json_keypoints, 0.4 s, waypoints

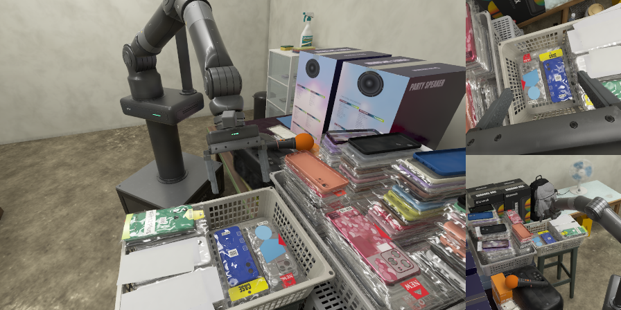R 481 722 391, 38 39 -84, 71 -70 0, 110. Camera 840 898 715, -74 -40 -53, -46 89 -3
{"arm": {"points": [435.3, 675.4, 492.0, 435.3, 767.4, 391.3, 527.7, 676.2, 391.6]}}

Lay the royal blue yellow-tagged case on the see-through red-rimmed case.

{"arm": {"points": [431.1, 671.4, 500.4, 430.9, 762.9, 399.1, 523.3, 671.6, 399.8]}}
